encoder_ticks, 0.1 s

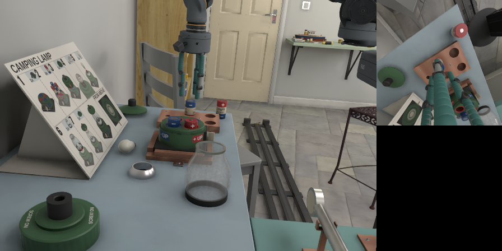R joints -16 46 61 65 -17 63 33, 627 -189 100, 0 0 -100, -98 -18 0, 49. Torso joints 864. Camera 590 985 406, 3 -94 -34, -100 -6 7
1861,2567,2744,2789,1853,2762,2428,49,864

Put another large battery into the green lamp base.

1859,2569,2762,2786,1859,2744,2434,49,864
